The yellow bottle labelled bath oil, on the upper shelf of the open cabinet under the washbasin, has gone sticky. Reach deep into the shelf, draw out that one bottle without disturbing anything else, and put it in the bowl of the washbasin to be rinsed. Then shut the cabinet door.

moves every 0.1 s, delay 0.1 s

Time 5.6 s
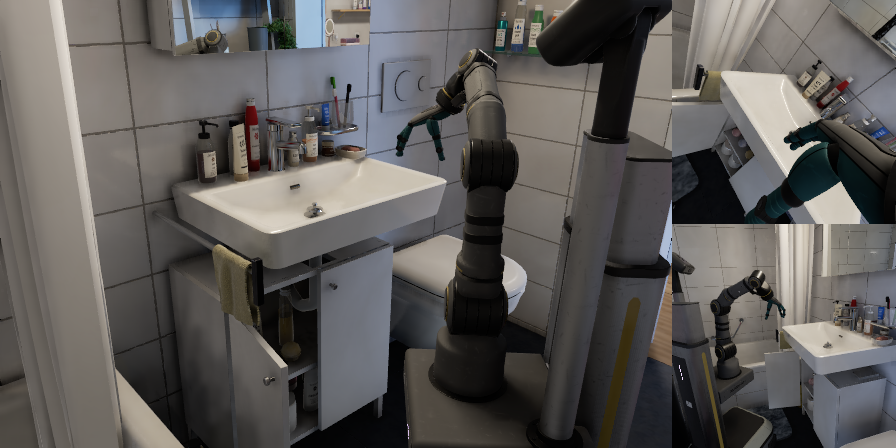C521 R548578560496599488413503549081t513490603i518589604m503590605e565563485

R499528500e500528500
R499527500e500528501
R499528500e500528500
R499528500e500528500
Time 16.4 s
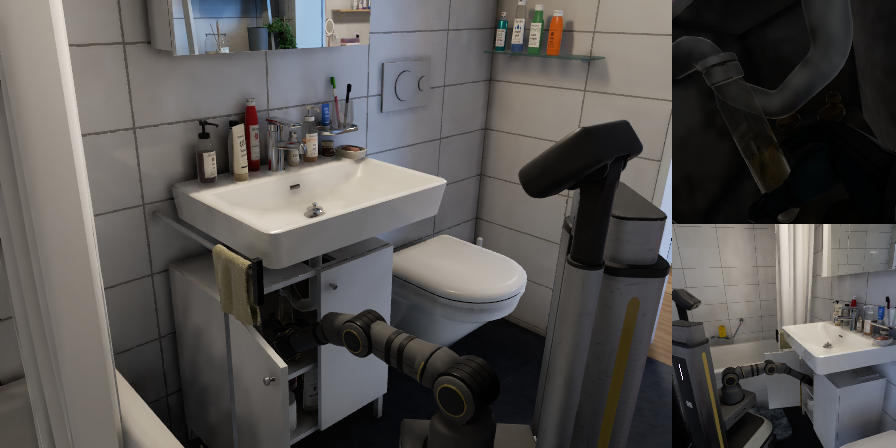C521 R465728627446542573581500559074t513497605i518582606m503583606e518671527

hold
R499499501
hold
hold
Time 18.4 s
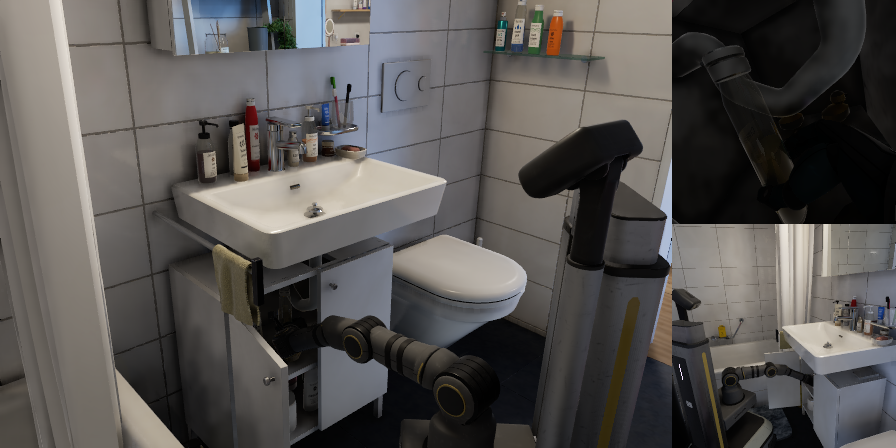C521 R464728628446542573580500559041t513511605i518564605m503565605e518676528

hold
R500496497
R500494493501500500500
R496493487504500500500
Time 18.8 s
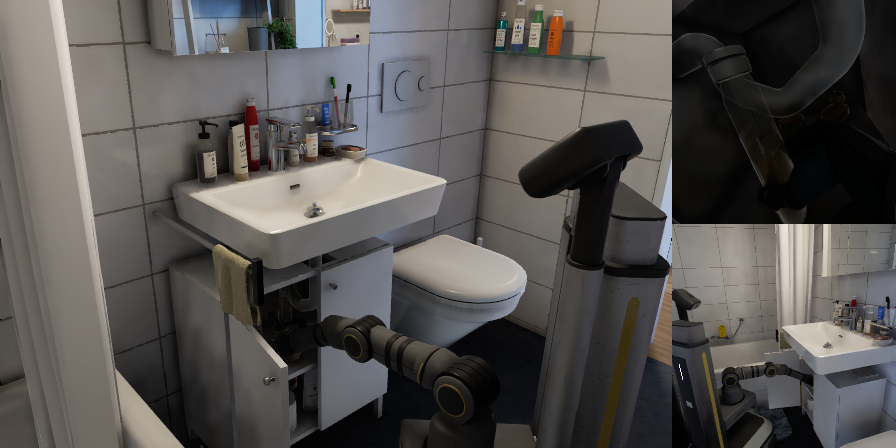C521 R464728628446542573580500559041t512511605i518564605m503565605e518675528

R491493482506500501500
R486496478507499501500
R485496477507499502500
R485494478507498502500
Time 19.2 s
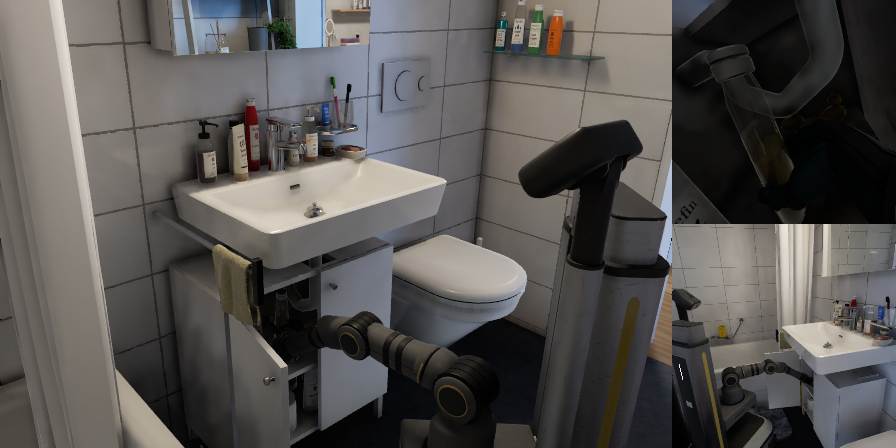C521 R461726622445537575580497560041t512511604i518564605m503565605e516672525

R488489479506497502500
R494479483504496502500
R500470485501494503500
R506466482499494503500
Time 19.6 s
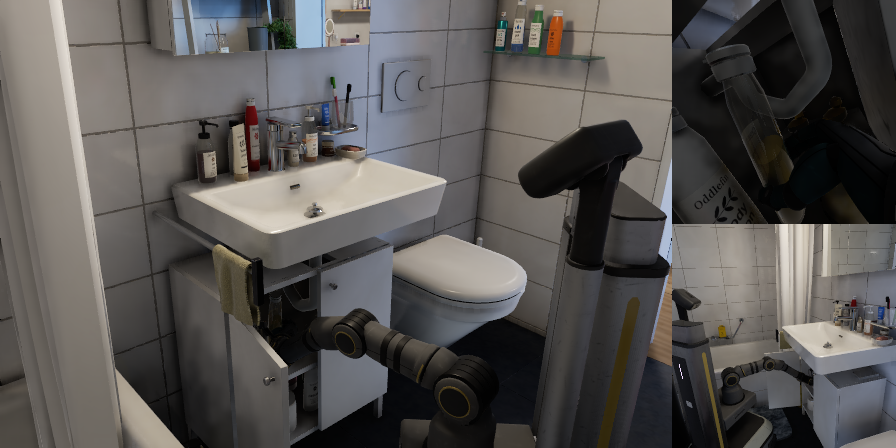C521 R457721616442531575578495562041t512511604i518564605m503565605e513668521

R511467475499494502500
R518474465499495502500
R525482456499496501500
R532489450498497501500
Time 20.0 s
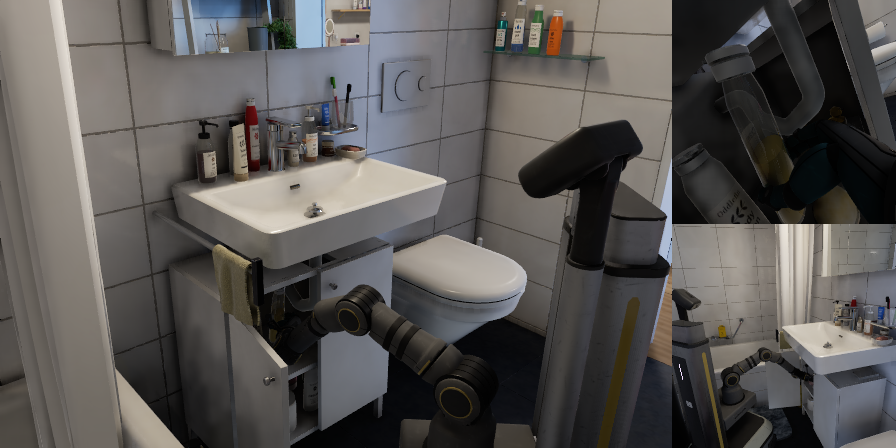C521 R461711607436530571573498568041t512511604i518564605m503565605e514650516

R536492446498497500500t504529493
R538494443498499499500
R539494442497501498500
R537488442496504496500
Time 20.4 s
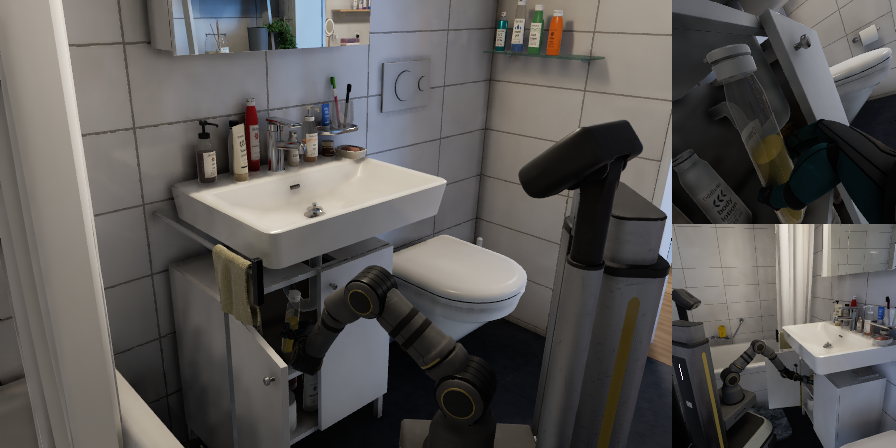C521 R473709589434531568571499570041t512511605i518564605m503565605e519635508

R536479443495507495500
R532468446496509495500
R529460449496510496500
R528455452497510497500
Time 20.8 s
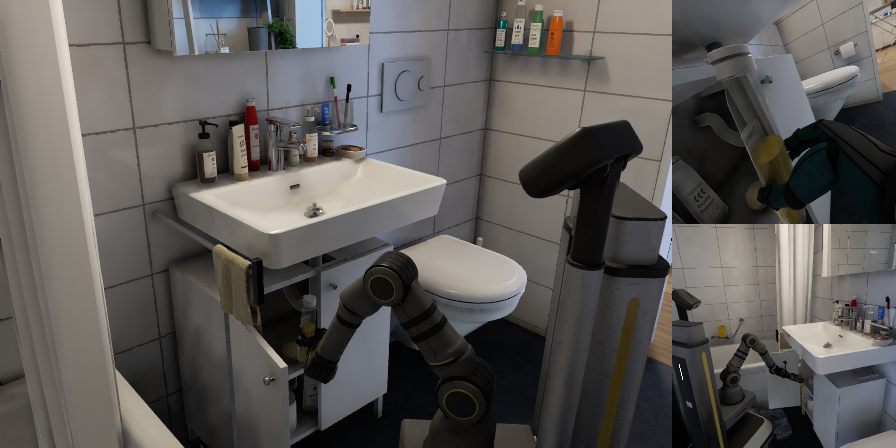C521 R484702570440537571576499565041t513511605i518564605m503565605e527623499

R528452454498510498500
R528450456499510499500
R528449458499510499500
R526446462500509499500
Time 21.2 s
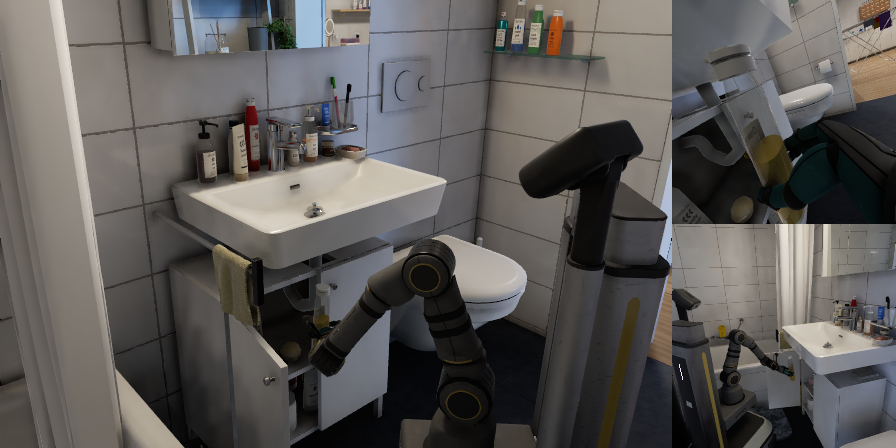C521 R494686555449539576583499556041t513511605i518564605m503565605e544612489

R524443467500509499500
R520438474500508499500
R516434480500506500500
R512430487499504500500
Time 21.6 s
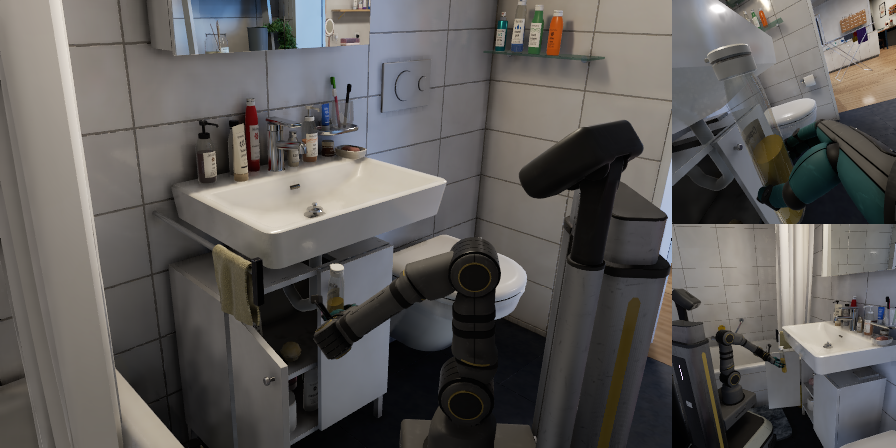C521 R502667544456539581588499548041t513511605i518564605m503565605e562608482

R509428493499503500500
R507427498
R506427501
R506428504
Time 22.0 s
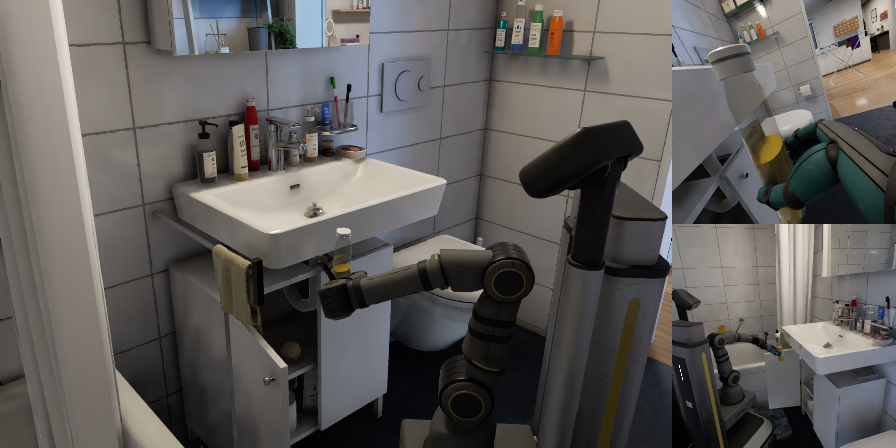C521 R505643542459540582589499546041t513511605i518564605m503565605e576609479

R506428506500500499500
R507428508
R507428509501499500500
R507429512501498501500
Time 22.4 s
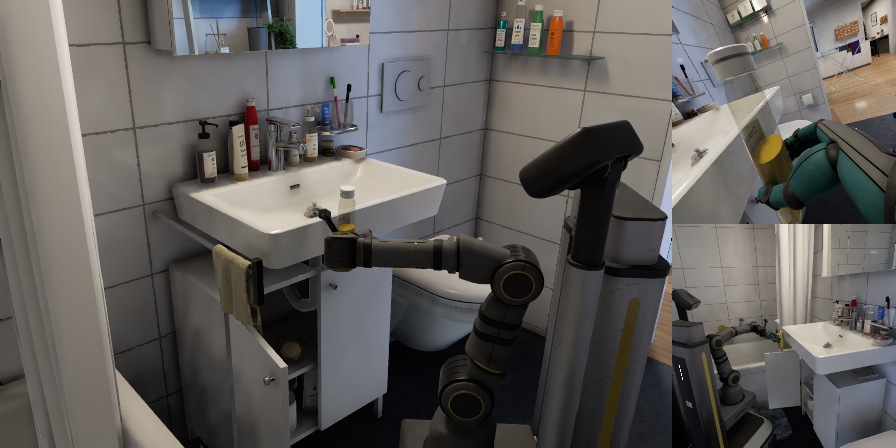C521 R507619544459541581589499546041t513511605i518564605m503565605e580610478

R505430516502497501500
R499436525502495500500
R491443535502494500500
R481459546501494500500
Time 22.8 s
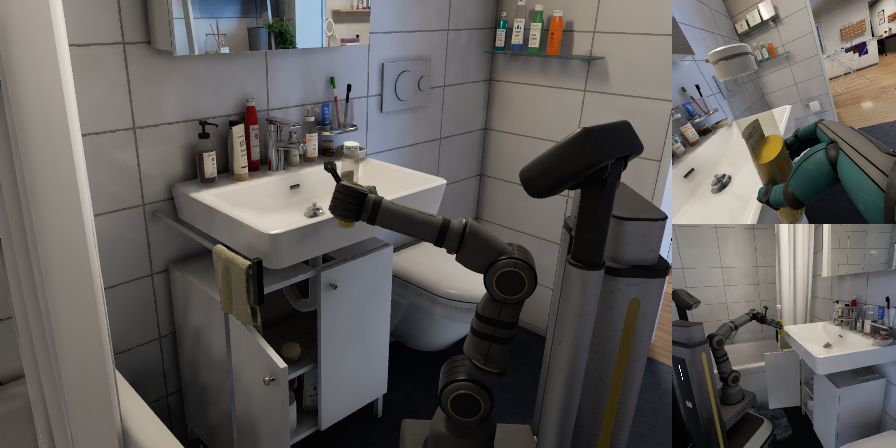C521 R508597550456540580587499549041t513511605i518564605m503565605e577610479

R473474555501494500500
R468490560501494500500
R466501562500494500500
R466511562499493500500
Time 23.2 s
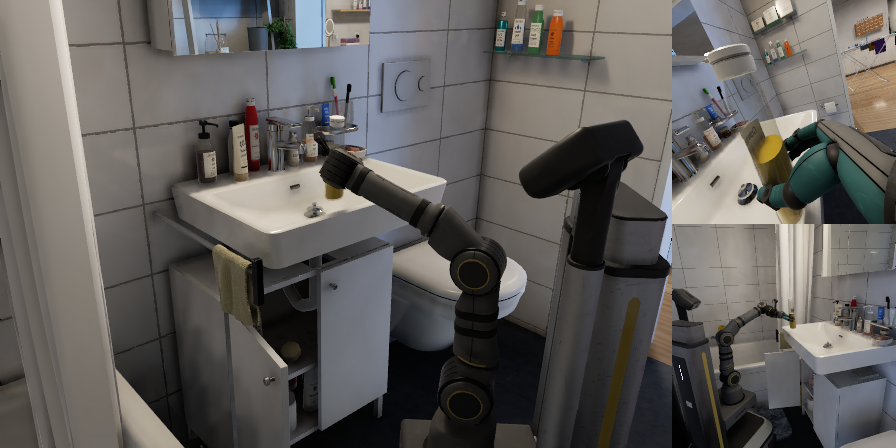C521 R500588568450541577584499555041t513511605i518564605m503565605e565608483

R467518561498493501500
R468525560496493502500
R470531558495494504500
R473536553493494505500
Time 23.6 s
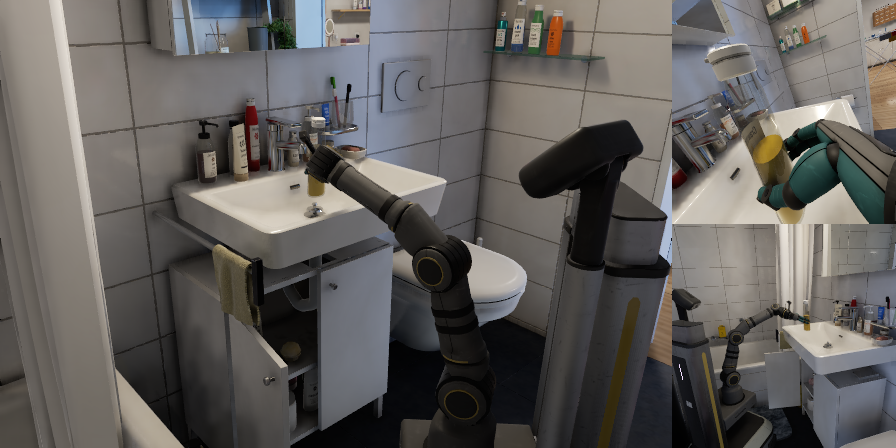C521 R489594587445543571579501561041t513511605i518564605m503565605e550611491

R478540546492495506500i498480495m501487496
R484541533493496505500
R489539521495497504500
R494532511
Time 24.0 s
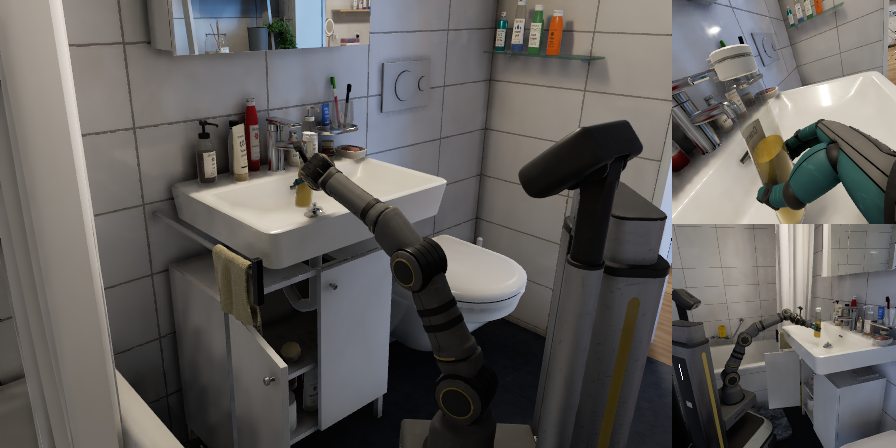C521 R482607602439546565576510565041t513511605i516564605m503565605e541616500

R497524504
R499514501
R500506500499500500500
hold
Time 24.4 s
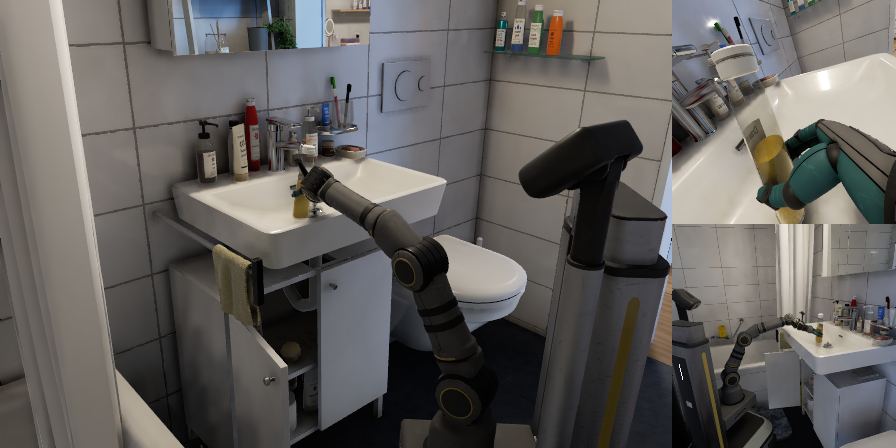C521 R481615603437545563575513565041t513511605i516564605m503565605e541616500

hold
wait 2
R499501499501500498500
R497502499501500496500
R496503499501500494500t501529493i501481496
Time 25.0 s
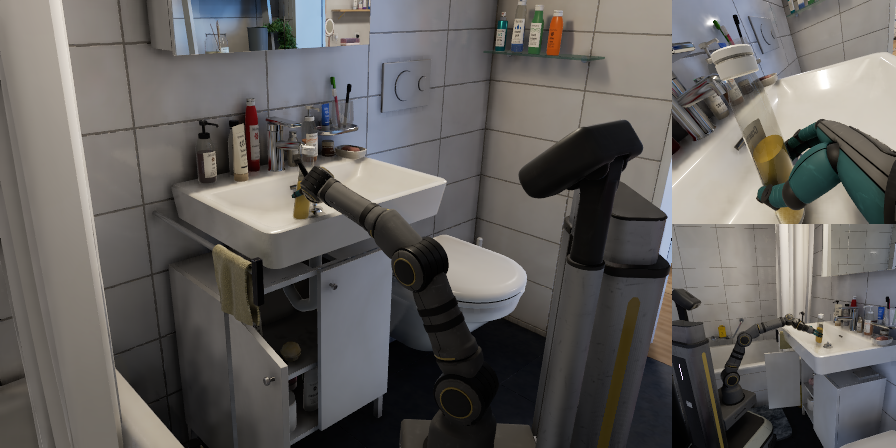C521 R481615603438546563575513565041t513511605i516564605m503565605e541616500

R496504499501500494500
R497505499501500495500
R499506500
R499506500
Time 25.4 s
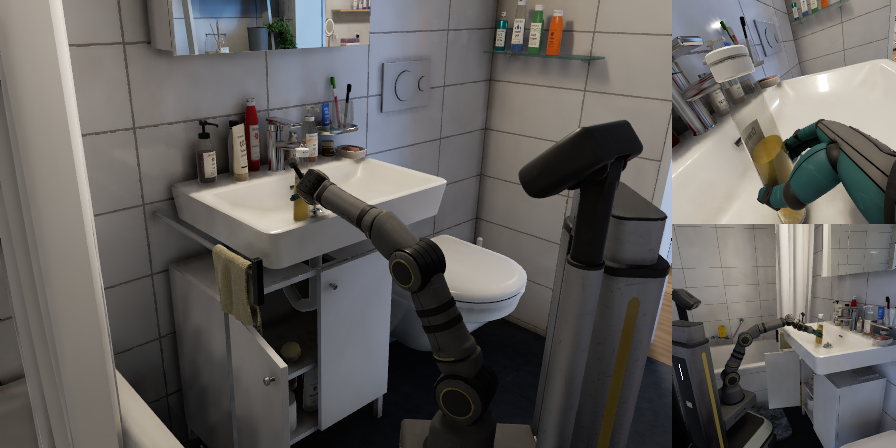C521 R480617603440549564575507565041t512511605i518564605m503565605e540616500

R500505500
R500499500
hold
hold
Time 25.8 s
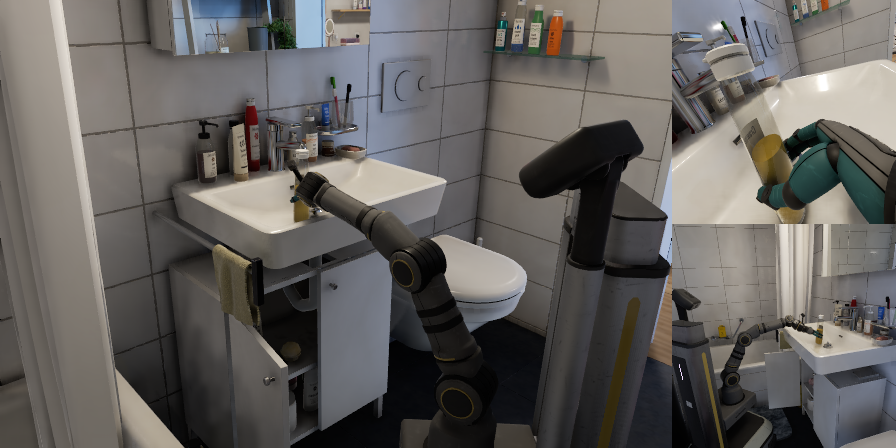C521 R480618603441549564575506565041t513511605i518564605m504565605e540616500

R499499500
hold
hold
Rt502520496i499486497m500491497
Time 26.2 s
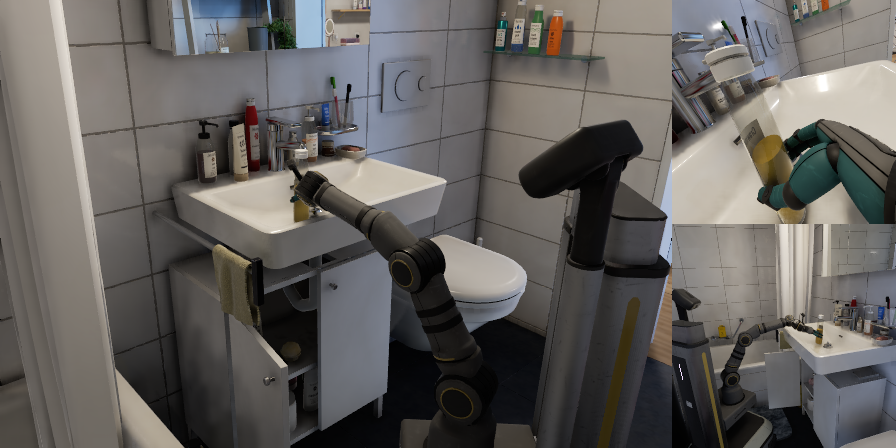C521 R479617603441550564576506565041t512511604i517564605m503565605e540616500

Rt500506500i500496500m500497500
Rt500499500i500501500m500501500
Rt500499500i500501500m500501500
Rt500499500i500502500m500502500
Rt500498500i500502500m500502500
Rt500495500i500507500m500506500
Rt500492500i500511500m500510500
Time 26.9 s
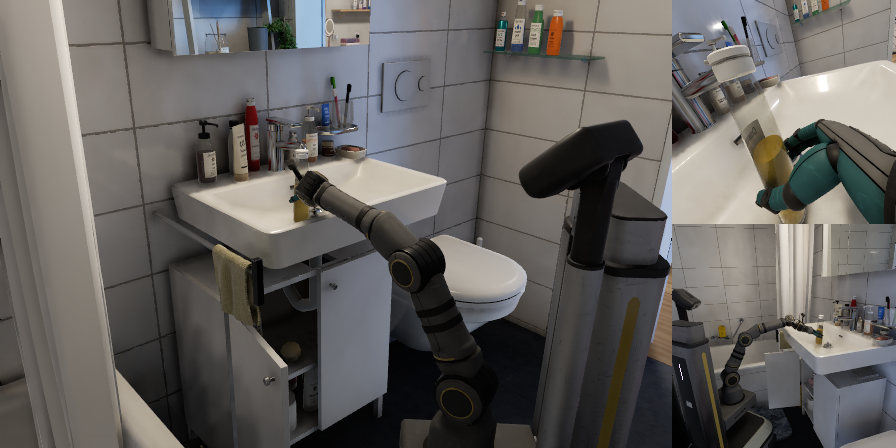C521 R479617603441550564575506565047t512508605i518567606m503568606e540616500

Rt500494500i500509500m500508500
hold
Ri500501500
hold
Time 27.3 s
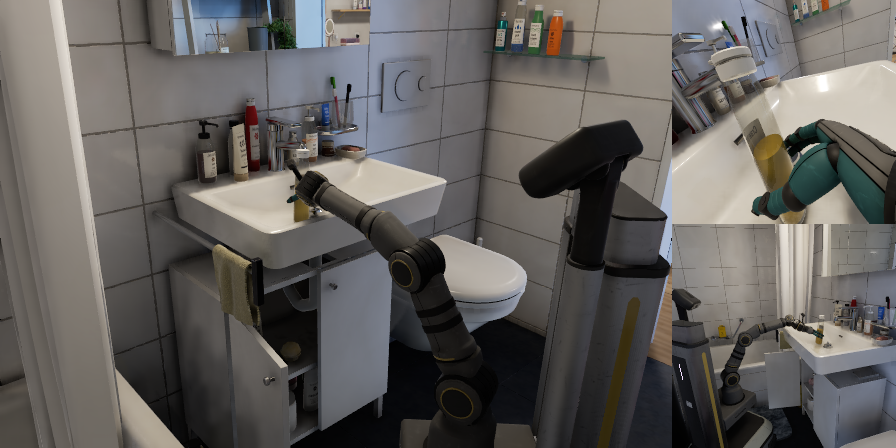C521 R479617603441550564575506565063t512501605i518577606m503577606e540616500

Rt501500500
hold
hold
Rt500501500
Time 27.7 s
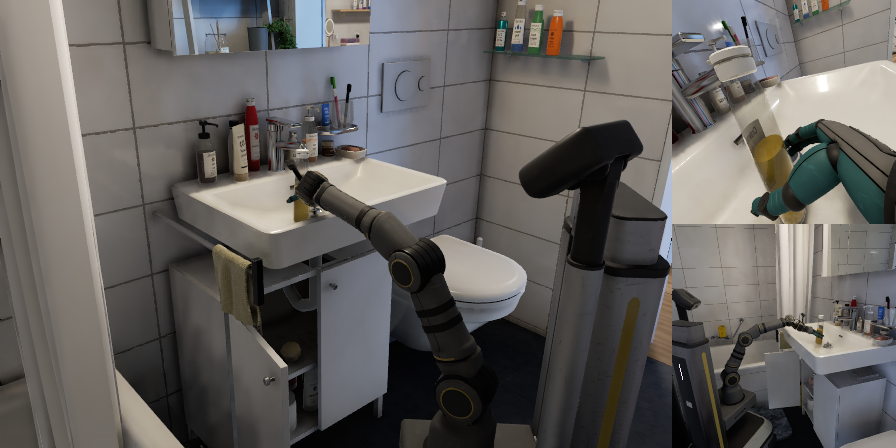C521 R479617603441550564575506565064t513501605i518577606m503577606e540616500

hold
R500499499t500497500i500503500m500503500
R502497497t500497500
R506493493
R511487488
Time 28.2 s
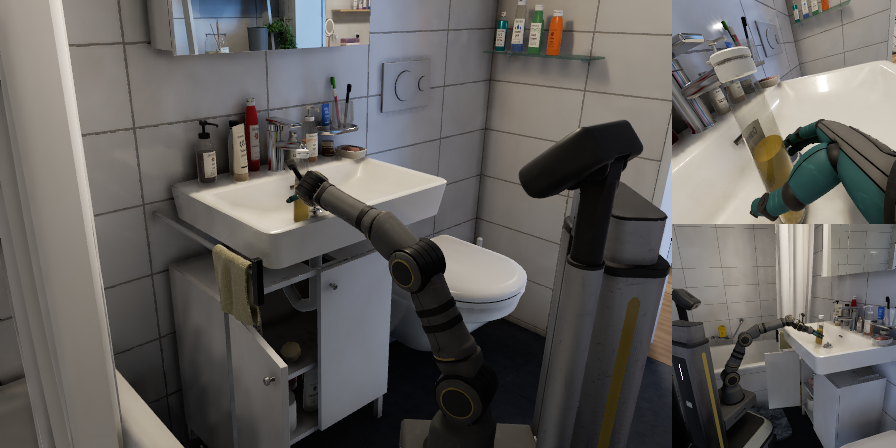C521 R480617603441550564575506565068t513499605i518580606m503579606e540616500

R515482481
R514480473
R510480464500500501500
R501481453
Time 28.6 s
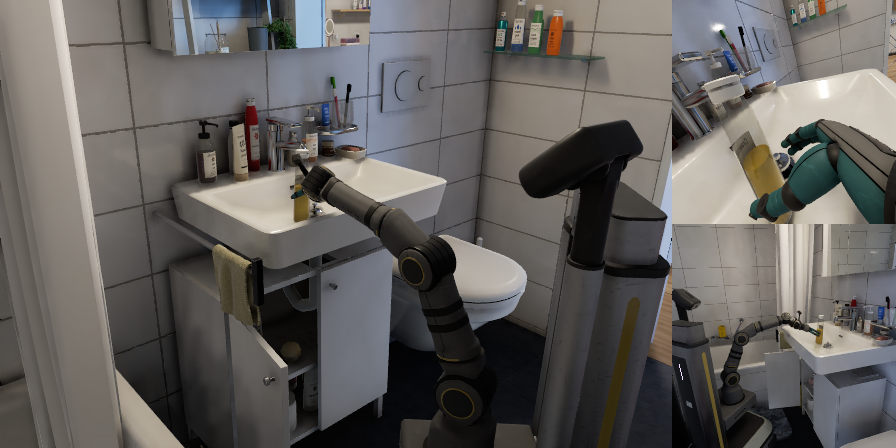C521 R484612597441549564575506565069t513498605i518580606m503580606e545613496

R495482444500500502500
R491484437500499502500
R491485434501499503500
R491486432502499503500
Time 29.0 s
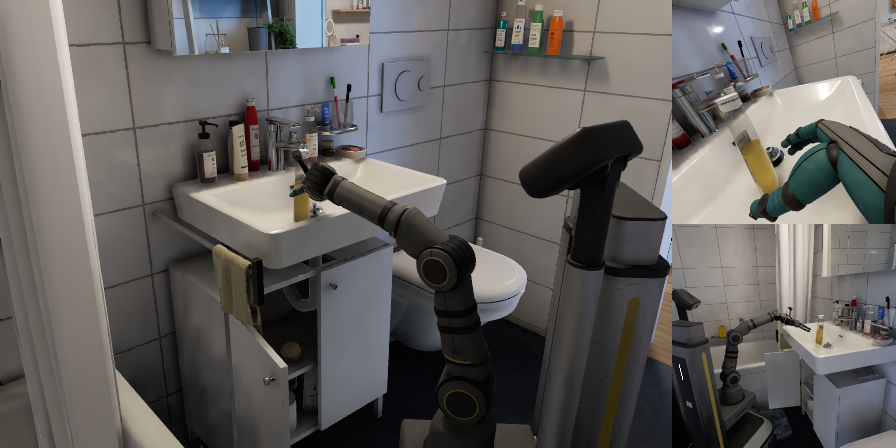C521 R483606580440548564575507566069t513498605i518580606m503580606e552610489

R492487431503499503500
R493490430503499504500
R494493429504499504500
R494498429504499504500
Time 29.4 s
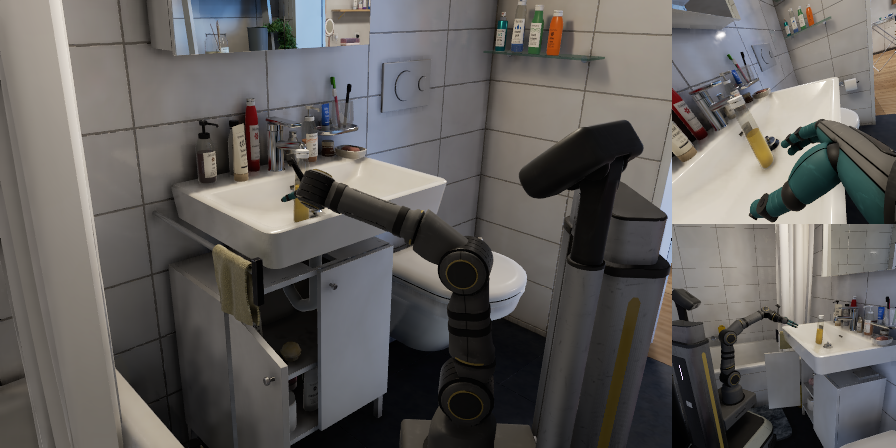C521 R480601557437543564574508567069t513498605i518580606m503580606e560609484

R493504429504498504500
R492511431503498504500
R491518432503498504500
R490526434503498503500
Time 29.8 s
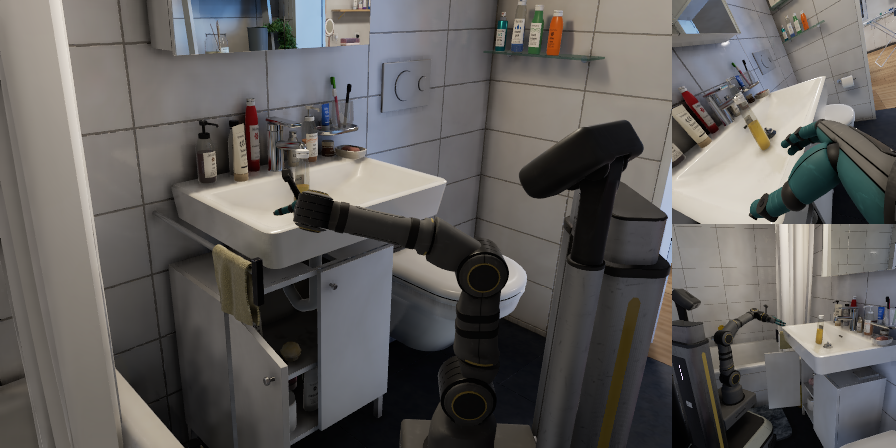C521 R478602534434537565572508569069t513498605i518580606m503580606e565608481

R489532437503497502500
R487538441504497502500
R486543445504497502500
R484548450505498502500
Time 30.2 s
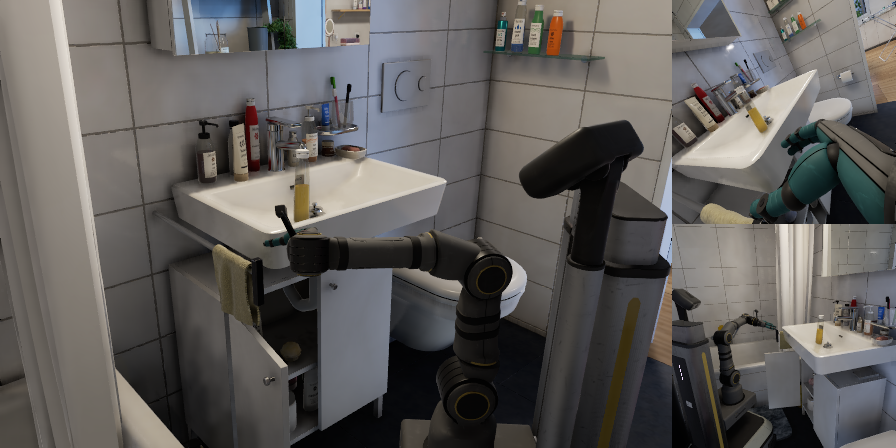C521 R475611513431532564570508571069t513498605i518580606m503580606e564608480

R482552455505498502500
R480556460505497502500
R479558464505497502500
R479560467506496502500
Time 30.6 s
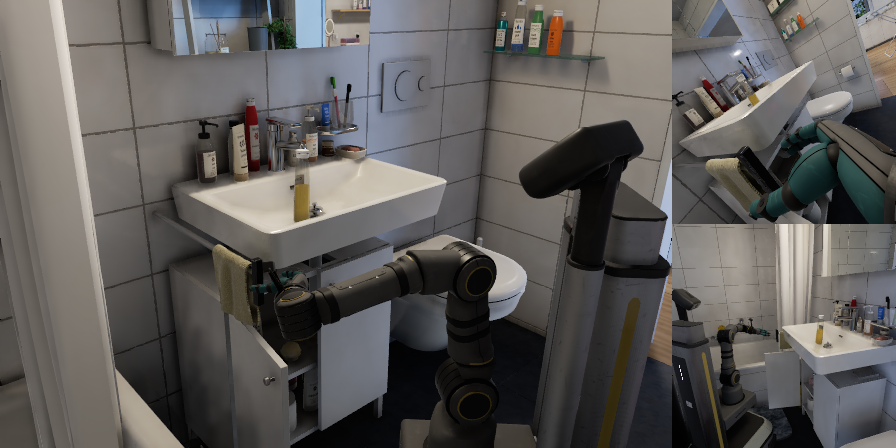C521 R469627497428526565568505573069t513498605i518580606m503580606e556609478

R479561469506495502500
R479563472506494503500
R480564474505494503500
R482565477505493504500
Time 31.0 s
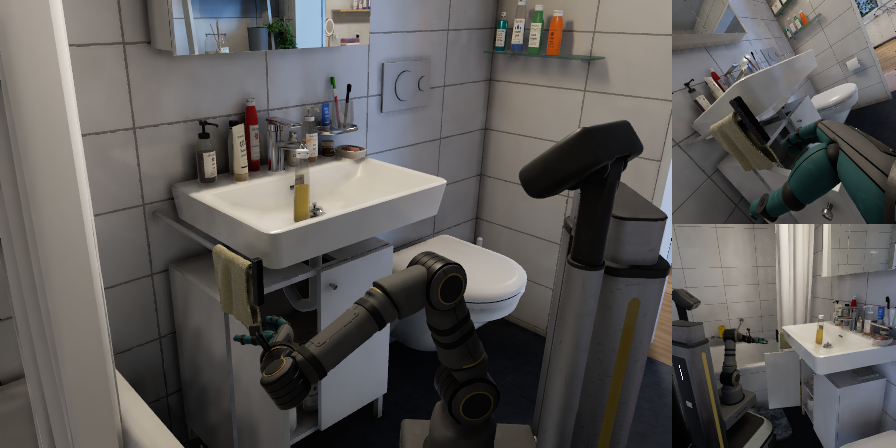C521 R462647486424519563564501577069t513498605i518580606m503580606e542613475

R484565481505493504500
R486563487505493503500
R488560493505493503500
R491555501505494503500
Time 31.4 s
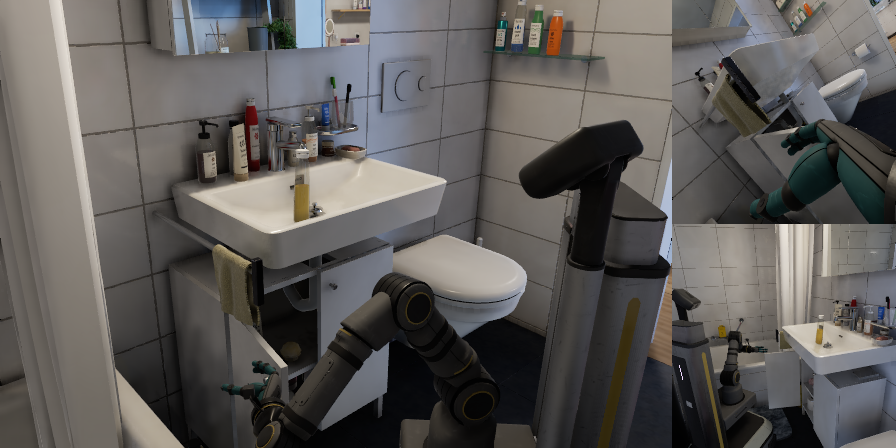C521 R456669479419512558558499581069t513498605i518580606m503580606e528621470

R493550510505496503500
R496543518505498503500
R501536524504499502500
R510527528504500501500
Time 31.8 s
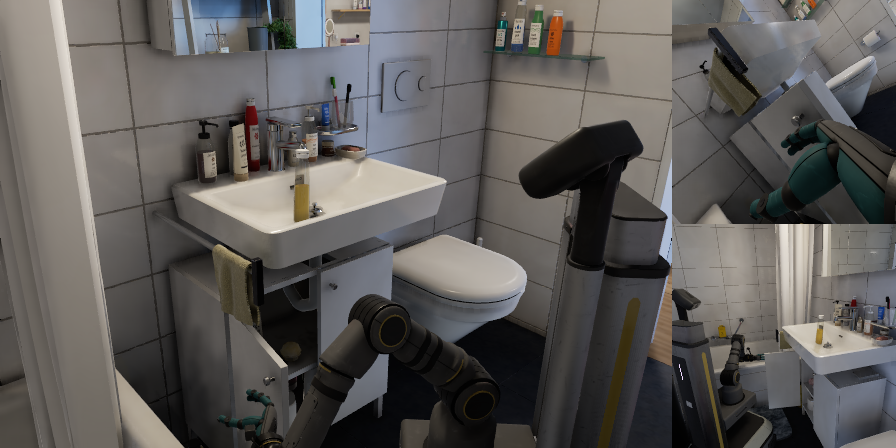C521 R453686481416505554554496584069t513498605i518580606m503580606e519630467

R520519530503501500500
R527512529503502499500
R533508529504503498500
R537505531505504497500
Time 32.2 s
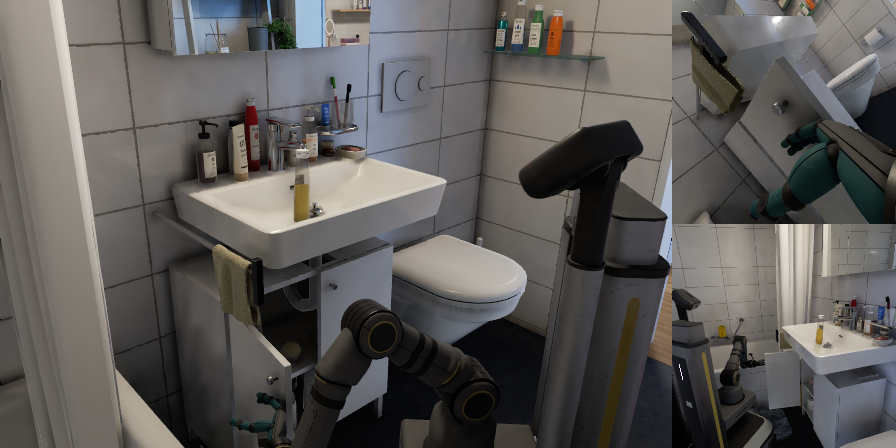C521 R458693490416502555554492584069t513498605i518580606m503579606e516632468

R540504536506505496500
R542503543507506495500
R542503550507507495500
R538502556508507494500
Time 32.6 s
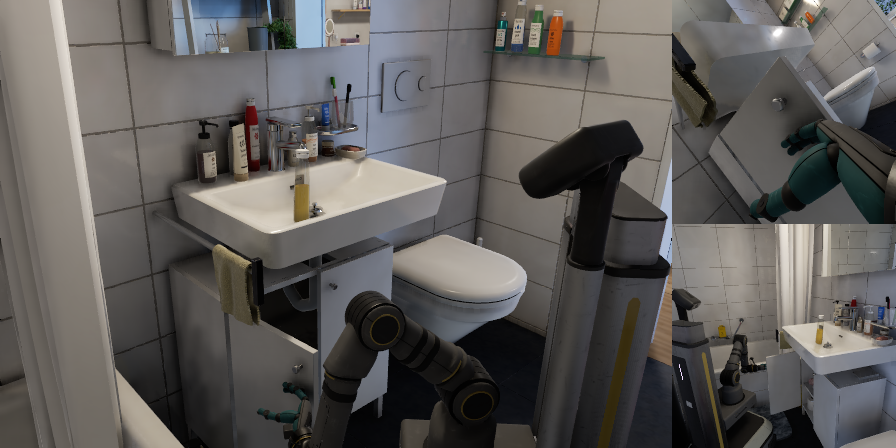C521 R471695501419502558557485580069t513498605i518580606m503579606e518629471

R534503561508507494500
R528503564508507494500
R522503566508507494500e492507527
R515503568508507494500e490509529
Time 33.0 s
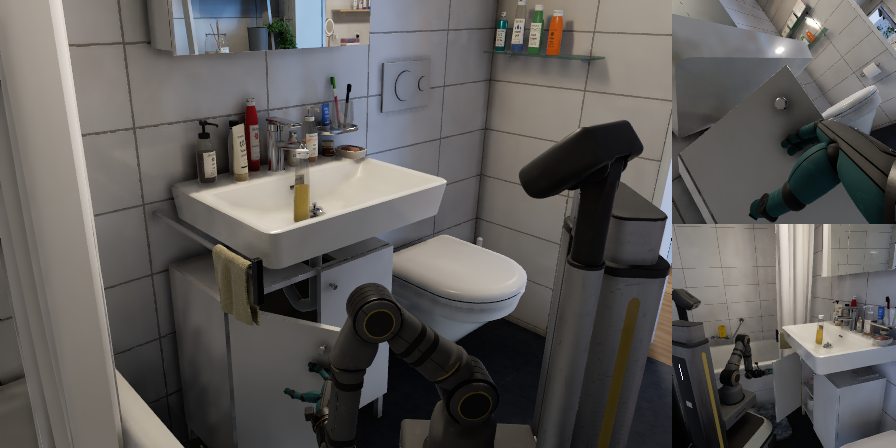C521 R483696521424501564562474574069t513498605i518580606m503579606e517629477

R509503570507507493500
R502503570507507493500
R496503569507507493500m500501500
R490503564507507493500
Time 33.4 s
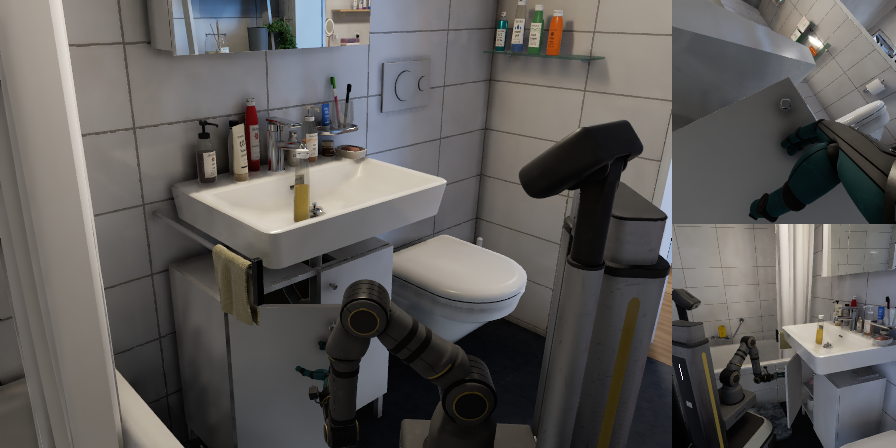C521 R487697544429501570565463566069t513498605i518580606m503579606e514632486

R486502558506506493500
R484502549505505494500
R483501540504504495500
R484501531504503496500
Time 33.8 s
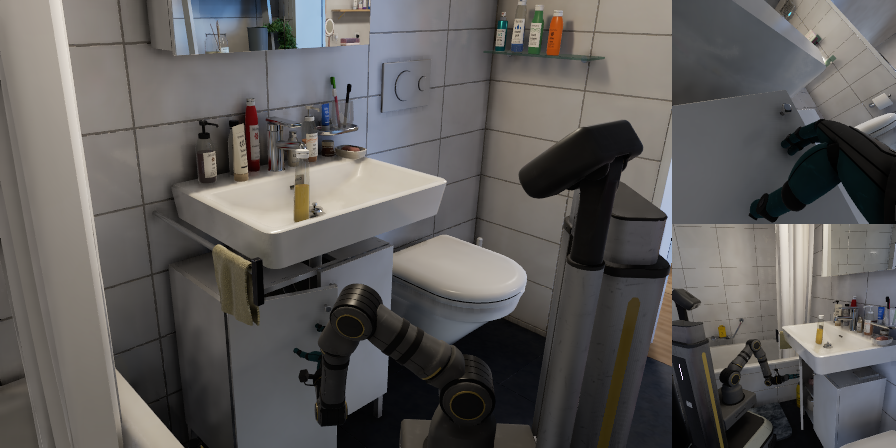C521 R484698564434501576567453558069t513498605i518580606m503580606e511639494

R486501524503502497500
R488501519502502497500
R489500516502502498500
R491500514
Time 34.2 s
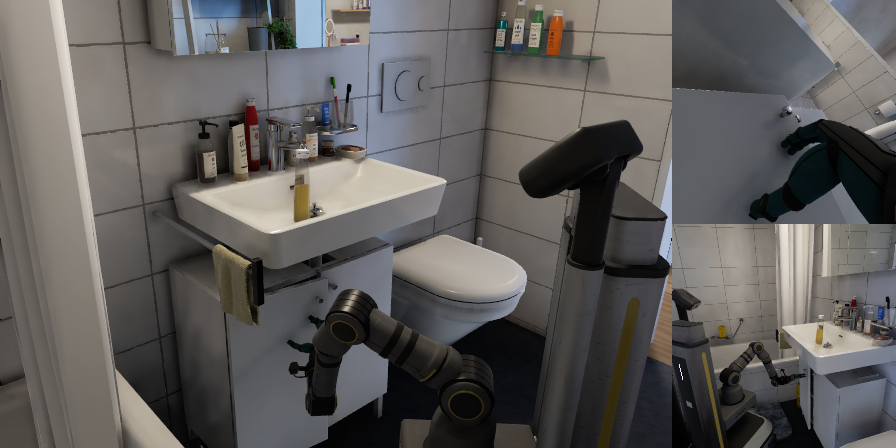C521 R479699573437500578566448554069t513498605i518580606m503580606e509643497

R492500511501501499500
R495500507
hold
R499500501500500499500
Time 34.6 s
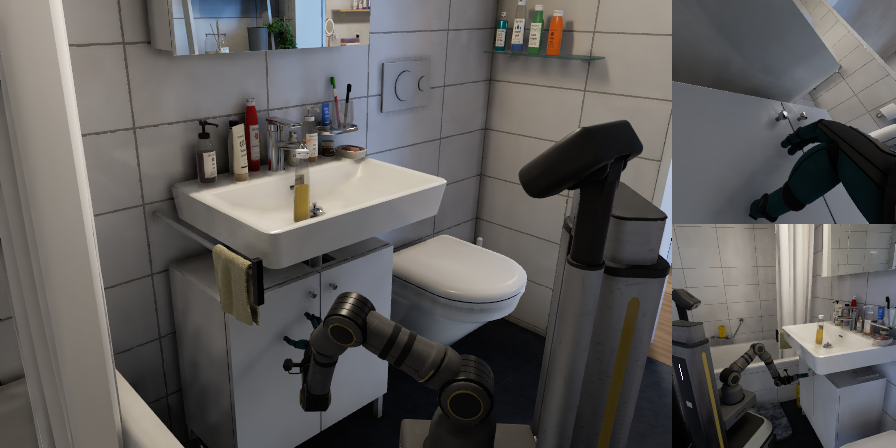C521 R476699577438500579566446552069t513498605i518580606m503580606e508646498

hold
hold
hold
R502499497
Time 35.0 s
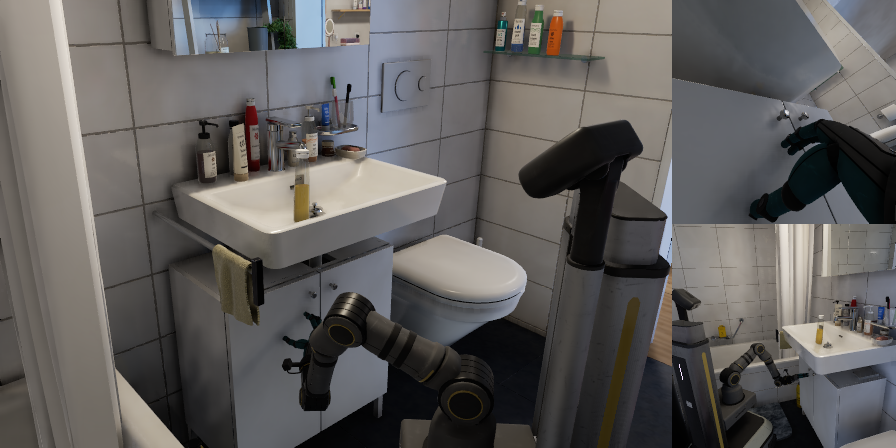C521 R476699578438500579566446552069t513498605i518580606m503580606e508646498

R505499493
R510498487
R514497481
R518496474
